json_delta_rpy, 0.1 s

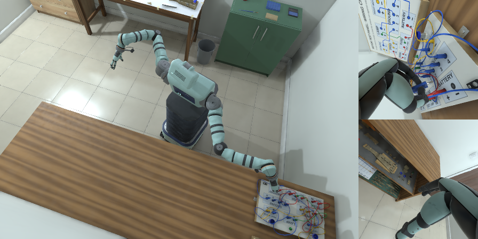R 244 -551 188, -1 -15 -99, 100 -1 -1, 81, tips 13 -10 103, 18 89 104, 3 90 105. L 343 834 122, -40 47 -79, -77 -64 1, 1, tips 15 -28 91, 16 -46 92, 5 -38 53. Base. Camera 910 380 1384, -41 -21 -89, -57 82 7

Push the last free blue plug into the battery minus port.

{"left": {"position": {"x": -5.1, "y": 5.9, "z": -9.5}, "rotation": {"roll": 1.9, "pitch": 1.7, "yaw": 0.4}, "grip": 0.00}}
